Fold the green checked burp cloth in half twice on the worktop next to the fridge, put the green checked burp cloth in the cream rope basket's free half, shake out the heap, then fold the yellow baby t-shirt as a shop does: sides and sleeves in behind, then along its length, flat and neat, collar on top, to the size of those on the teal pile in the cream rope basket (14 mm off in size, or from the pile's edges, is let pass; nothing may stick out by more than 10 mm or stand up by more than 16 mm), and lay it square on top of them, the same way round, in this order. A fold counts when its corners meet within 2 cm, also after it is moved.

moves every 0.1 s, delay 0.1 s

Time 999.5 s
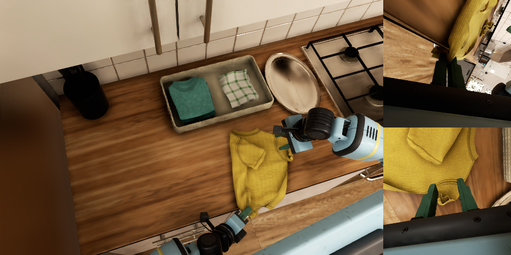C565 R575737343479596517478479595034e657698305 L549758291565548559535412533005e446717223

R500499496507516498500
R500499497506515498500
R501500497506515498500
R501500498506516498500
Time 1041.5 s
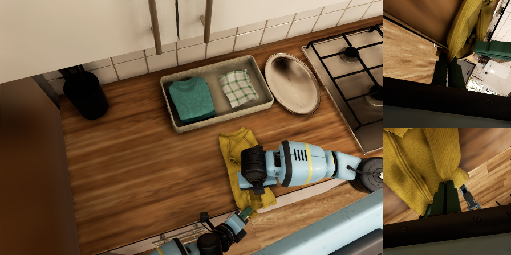C565 R557752304528595487596473506002e619694302 L549758291565548559535412533005e446717223

R497508498498502499500
R498506499499502499500
hold
hold
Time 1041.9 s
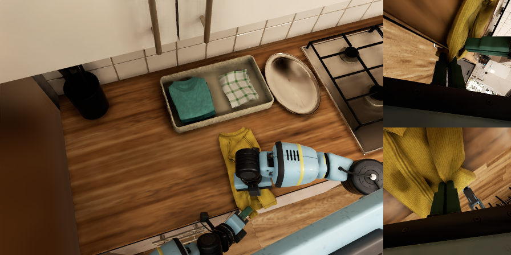C565 R556755303530594483595470504002e616696302 L549758291565548559535412533005e446717223

R500500500
hold
hold
R500501498501498500500
R500502495502497500500
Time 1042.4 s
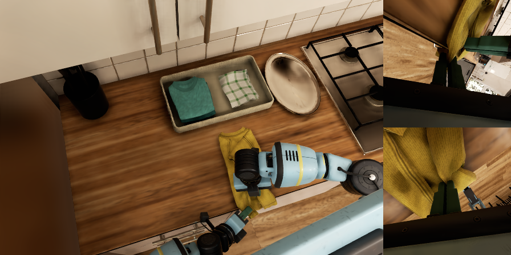C565 R556755303531594483595469504002e615697302 L549758291565548559535412533005e446717223

R500501494502498500500e500495499
R499501496501499500510e500494498
R498501498500500500508e497499499
R497502499500500500507
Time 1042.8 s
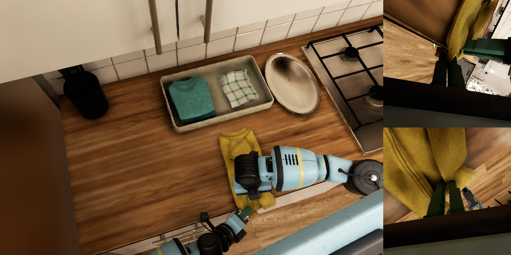C565 R556756301531594486595469506011e615695301 L549758291565548559535412533005e446717223

R495500500
R496501499
R496497499
R496493499
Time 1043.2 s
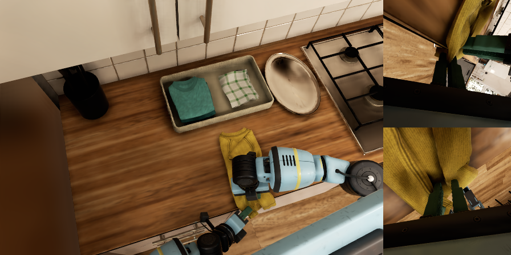C565 R554756301531594487595470506016e614696301 L549758291565548559535412533005e446717223

R497488499
R499484500500500501504
R503484502501498504500
R507485504501495507507
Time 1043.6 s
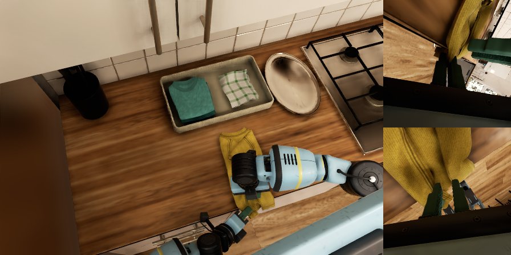C565 R553751301530595487595471506020e613694300 L549758291565548559535412533005e446717223

R511482506502492510500
R513480507503491512503
R512484507503489512500
R510490506504488509500e527492502
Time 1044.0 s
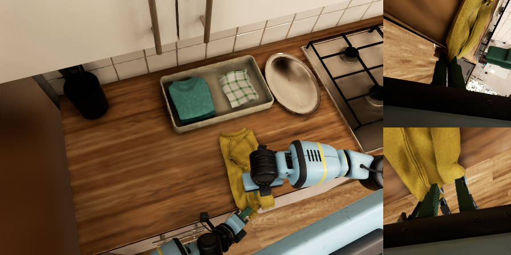C565 R558743303516599493598486517029e625689302 L549758291565548559535412533005e446717223

R509495506506487505500
R509497506507485502504
R508498505508485501500
R508498505508485501500
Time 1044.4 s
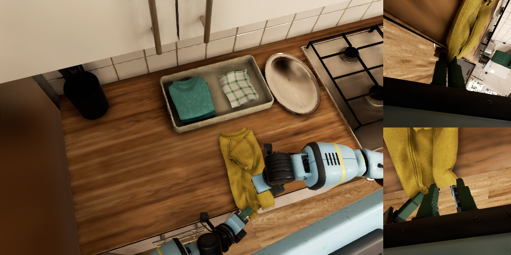C565 R561741305509600503594491534033e634687303 L549758291565548559535412533005e446717223

R507498505508485500500
R507498505508485500503
R506498504508485501500
R505498504508485501500e513496499
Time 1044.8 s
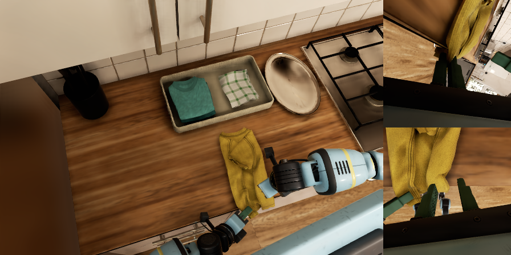C565 R565740308505598519582485555036e639685303 L549758291565548559535412533005e446717223

R505498504508484501500e512494498
R505498504509484501504
R505499504509485501500
R504499504508486501500
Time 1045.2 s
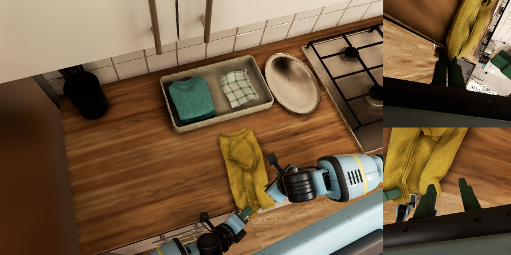C565 R567739310497595532567478571040e645683302 L549758291565548559535412533005e446717223

R504499504508485500500
R504498503508485500503
R504499503508485501500
R503499503508485501500
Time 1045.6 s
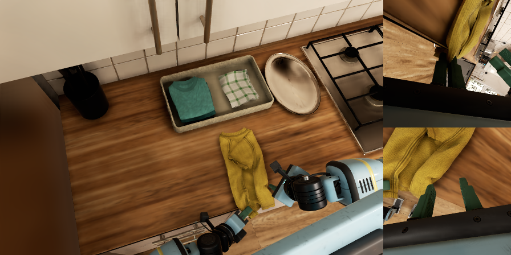C565 R569738311488590542550469581043e651684302 L549758291565548559535412533005e446717223

R504499503508485501500
R504499503508485501504
R504499503508485501500e518501496
R505499503508485501500
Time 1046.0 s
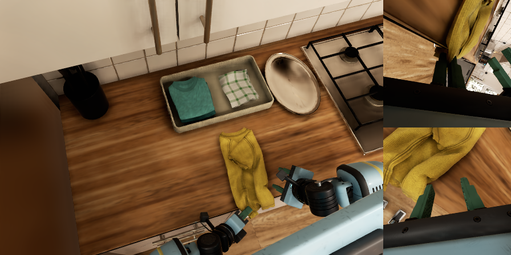C565 R570738312477585548533460586047e659686301 L549758291565548559535412533005e446717223

R505499502508485501500
R506500502508485501500
R506500502508484501500
R506500502508484500504
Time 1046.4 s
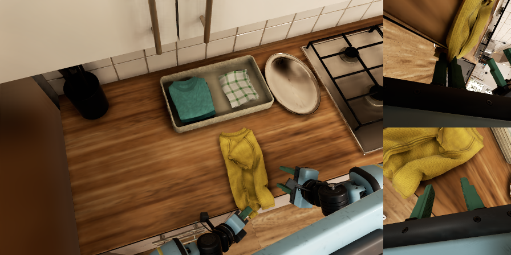C565 R573737314463577552511448585047e668688299 L549758291565548559535412533005e446717223

R506499501509485500500
R506499501509485501503
R506500500508485501500
R507501500508485501500
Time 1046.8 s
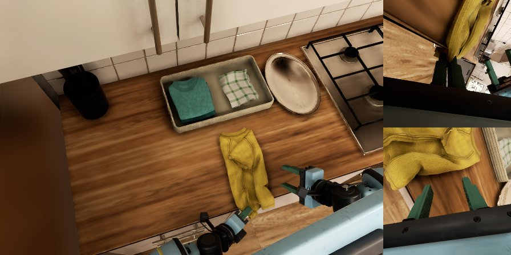C565 R575737314450570551492437578052e678692296 L549758291565548559535412533005e446717223

R507501499508485501500
R506501499508485501503e524506487
R506501498508485501500
R505501498508485501500
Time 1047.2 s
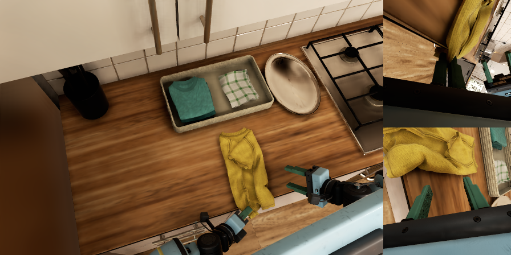C565 R578738314438563546476428565055e688696291 L549758291565548559535412533005e446717223

R505502497508485501500
R505502497508485501500
R505502496508484501500
R505503495508484501504
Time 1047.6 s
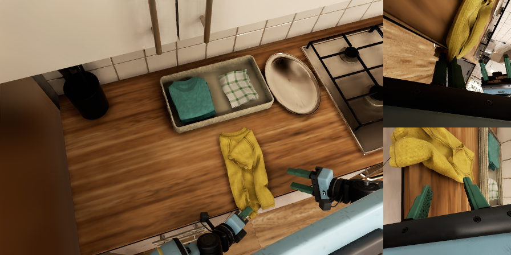C565 R580738312427557538464421549055e697700286 L549758291565548559535412533005e446717223

R504503495508485501500
R503503494508485501506
R502503493508485501500
R501505492508485501508
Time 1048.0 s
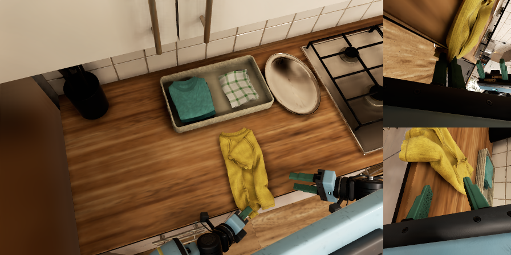C565 R582740310419552526456415529055e702702281 L549758291565548559535412533005e446717223

R500510488507487500500
R500514484506489500500e502502498
R500514484505492501500e502501498
R500510488503495501500e501503499
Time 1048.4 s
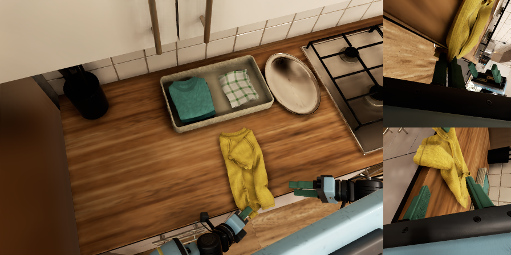C565 R582744304414549516453413512063e704703279 L549758291565548559535412533005e446717223

R500506494501497500500
hold
hold
hold
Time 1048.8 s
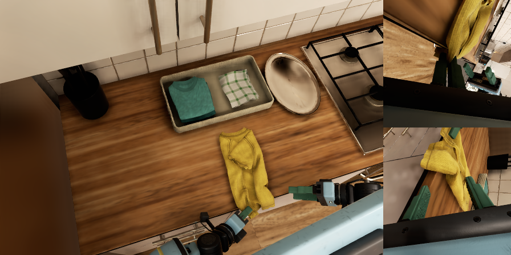C565 R582746302413548514453412509063e704704279 L549758291565548559535412533005e446717223

R499503497
R499507494500500500503
R499510492
R499512490501500499500
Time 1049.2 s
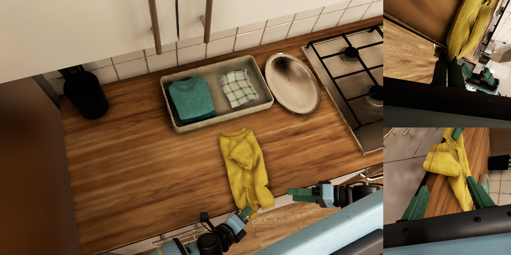C565 R582748300413548514453412509066e704705279 L549758291565548559535412533005e446717223

R497513490
R496513491
R495512492
R494511494500500500504
